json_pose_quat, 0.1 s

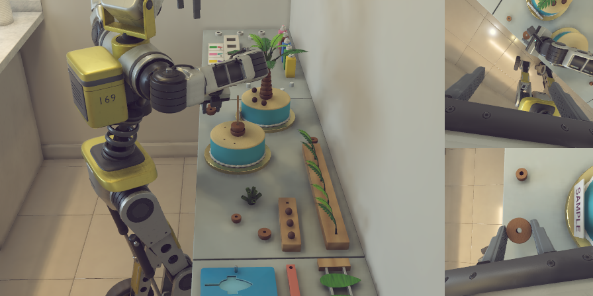R 385 210 63, 12 46 -88, 97 -26 0, 40. L 327 238 435, 0 0 -100, 0 -100 0, 110. Base. Camera -407 -1336 1001, 40 74 -54, 88 -48 -1
{"right": {"position": [0.385, 0.210, 0.063], "rotation": [0.148, -0.769, -0.591, -0.195], "gripper": 0.040}, "left": {"position": [0.327, 0.238, 0.435], "rotation": [0.000, 1.000, 0.001, 0.000], "gripper": 0.110}, "base": [0.000, 0.000, 0.000]}

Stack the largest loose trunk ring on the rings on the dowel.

{"right": {"position": [0.357, 0.185, 0.088], "rotation": [0.124, -0.828, -0.507, -0.205], "gripper": 0.039}, "left": {"position": [0.327, 0.237, 0.435]}}
